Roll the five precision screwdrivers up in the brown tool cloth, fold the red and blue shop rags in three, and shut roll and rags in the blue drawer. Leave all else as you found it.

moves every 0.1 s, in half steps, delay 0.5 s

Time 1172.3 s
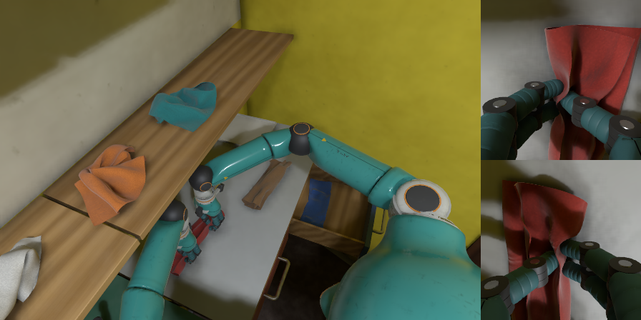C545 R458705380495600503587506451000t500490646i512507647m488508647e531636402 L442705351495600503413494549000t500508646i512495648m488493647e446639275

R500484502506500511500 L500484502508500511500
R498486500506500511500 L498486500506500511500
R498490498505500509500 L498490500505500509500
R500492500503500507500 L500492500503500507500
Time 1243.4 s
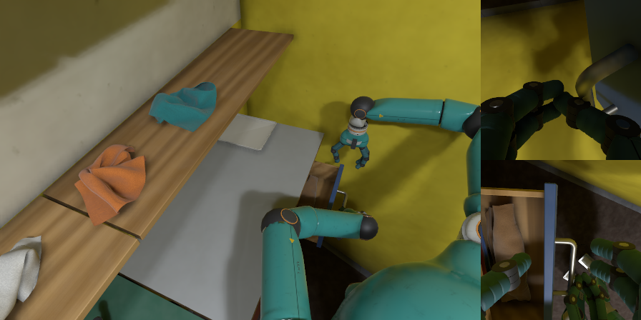C545 R582695434500600500595500468055t500463645i512535646m488535647e643623392 L579732397510576564437455563000t500502644i512494646m488494646e510651341

L463504518503500505500
L467502517
L469502515502498502500
L471502516
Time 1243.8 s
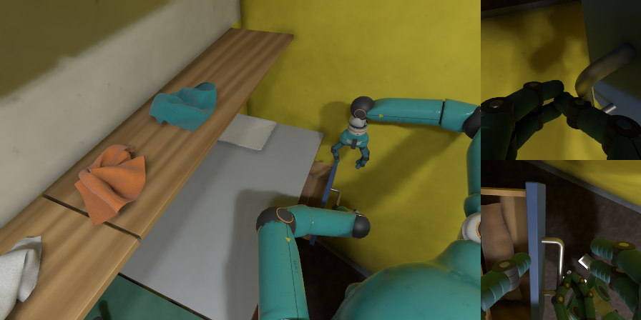C545 R582695434500600500595500468055t500463645i512535646m488535647e643623392 L573732400508575566438452562000t500502643i512495646m488495646e507650341

L473504514502498502500m500502499
L473504514
L473504514e488494500
L478504511
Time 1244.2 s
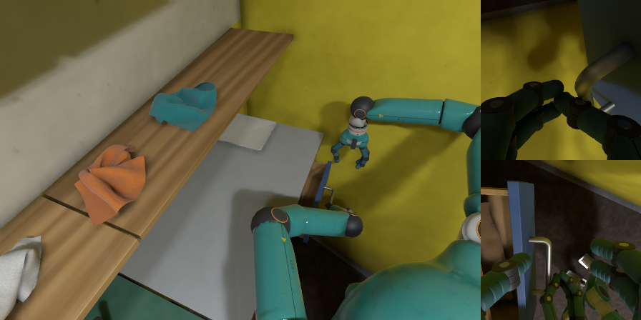C545 R582695434500600500595500468055t500463645i512535646m488535647e643623392 L567732403506573568439449561000t500502643i512494646m488494646e504649341

hold
L491502505502500500500
hold
hold
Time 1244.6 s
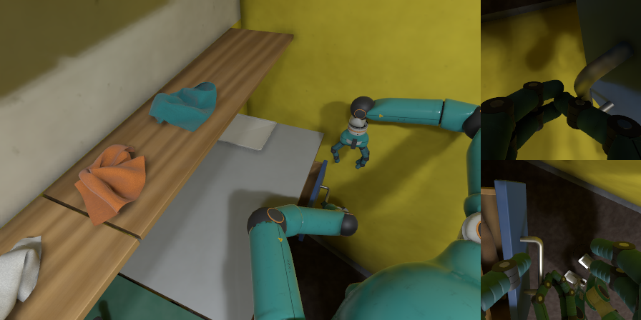C545 R582695433500600500595500468055t500463645i512535646m488535647e643623392 L564732404505573569440447560000t500502643i512494646m488495646e502649340

L485502508
L478502511i500502500
L471502514
L469502515
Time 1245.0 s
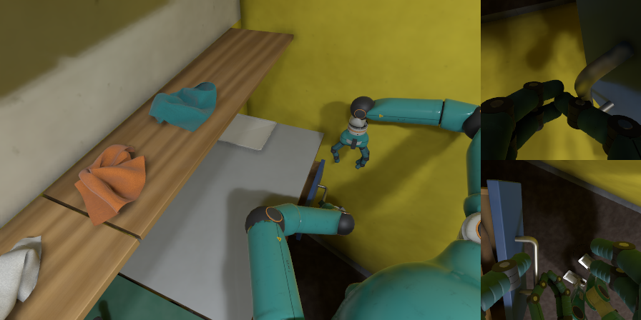C545 R582695434500600500595500468055t500463645i512535646m488535647e643623392 L562732405505572569440447560000t500503643i512495646m488495646e501649341

L465502517i500502499
L465502517
L469504515
L471504514
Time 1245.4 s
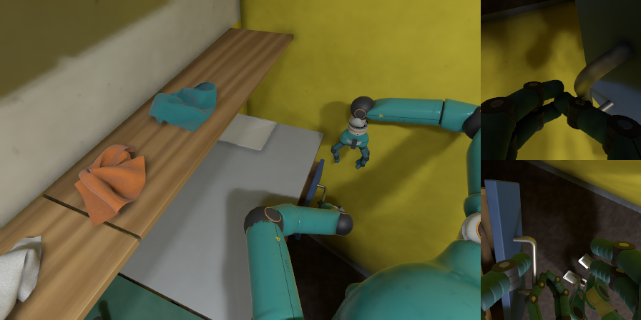C545 R582695434500600500595500468055t500463645i512535646m488535647e643623392 L561732406505572569440447560000t500502643i512495646m488495646e500649340

L474504512
L478504513
Le498494500
L489502506
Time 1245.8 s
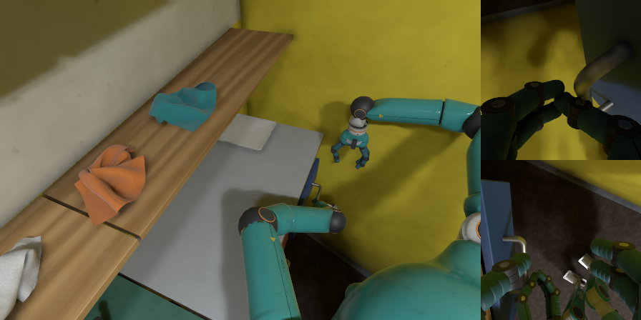C545 R582695434500600500595500468055t500463645i512535646m488535647e643623392 L556732408505572569440447560000t500502643i512495646m488495646e497648340

hold
hold
L489502506
L487502508
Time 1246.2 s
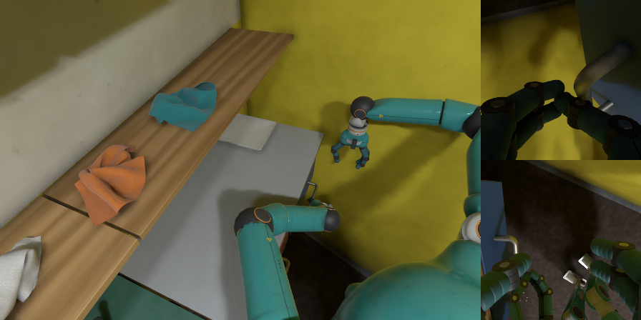C545 R582695434500600500595500468055t500463645i512535646m488535647e643623392 L553732409505572569440447560000t500502643i512495646m488495646e495648340

hold
hold
hold
L487504508
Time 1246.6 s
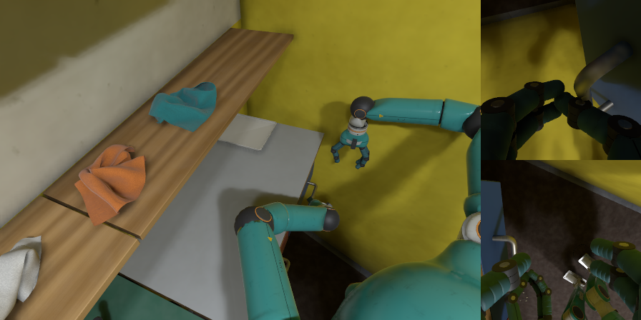C545 R582695434500600500595500468055t500463645i512535646m488535647e643623392 L552732410505572569440447560000t500502643i512495646m488495646e495647340

L485504508
hold
L485504508
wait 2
L498502502
L511500496
L522500491
L533498485i500501500m500501500
L535498483
L531498485m500501500
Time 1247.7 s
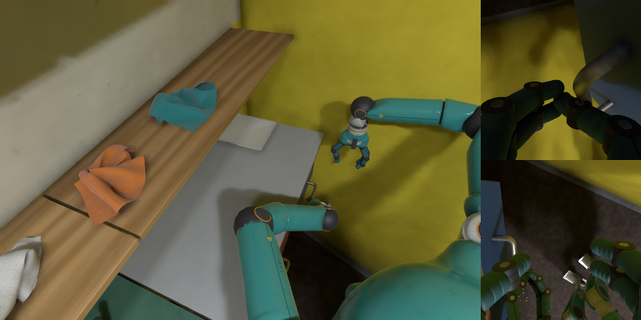C545 R582695433500600500595500468055t500463645i512535646m488535647e643623392 L552732410506572569440447560000t500502643i512495646m488495646e495647340

L518498491t500499500e516496503
R500500500 Li500501499
hold
hold
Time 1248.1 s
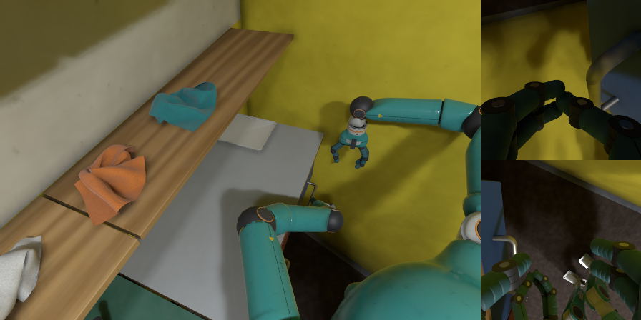C545 R582695434500600500595500468055t500463645i512535646m488535647e643623392 L556732408505572569440447559000t500504644i512496646m488495646e497648340

Rt500492500i500509500m500509500 L505496497496498499500t500504501i500497501m500497501
R502500498t500483500i500517500m500517500 L511490492494498499500t500523504i500480503m500478503
R504500499t500483500i500517500m500517500 L518484487492498499500t500540503i500458502m500462502
R506500499 L523482483492498497500t500540501i500455500m500459500
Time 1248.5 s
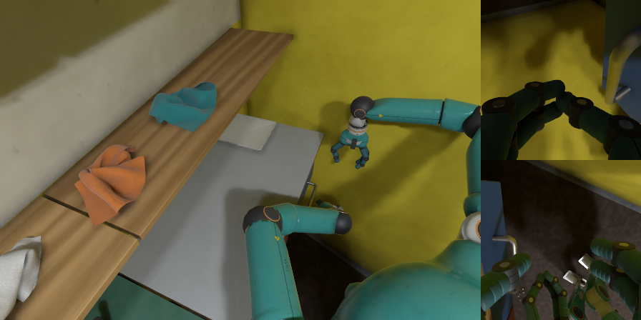C545 R582695434500600500595500468055t500463645i512535646m488535647e643623392 L560731406505572569440447560000t500504644i512496646m488495646e500648340

R504500499 L523480483490498496500t500531498i500469498m500471498
R505500497 L523480481490498496500m500483497
R505500497 L523480481490498498500i500494498m500492498
R506500499 L523480481490498498500i500498499
